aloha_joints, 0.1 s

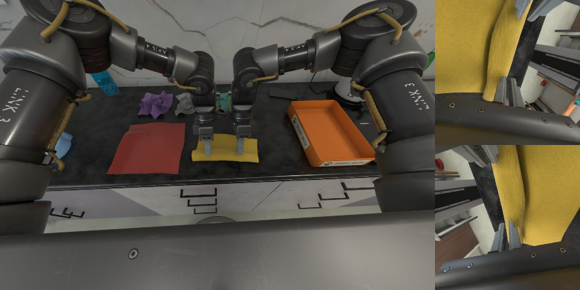R joints 103 13 -113 101 -69 36 89, 406 -104 50, -47 0 -89, 88 -3 -47, 7. L joints 108 -2 -121 93 -54 44 96, 407 16 49, -47 0 -88, -88 1 47, 8. Torso joints 684. Base. Head -3 56. Camera 120 -4 517, 56 -3 -83, -5 -100 0
[1.881, -0.030, -2.116, 1.625, -0.948, 0.764, 1.669, 0.07, 1.797, 0.223, -1.968, 1.764, -1.212, 0.636, 1.547, 0.07, 0.684, 0.000, 0.000, 0.000, -0.054, 0.979]

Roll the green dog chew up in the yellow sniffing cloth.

[1.868, -0.030, -2.114, 1.633, -0.945, 0.748, 1.676, 0.08, 1.781, 0.225, -1.966, 1.776, -1.206, 0.618, 1.558, 0.08, 0.684, 0.000, 0.000, 0.000, -0.054, 0.979]
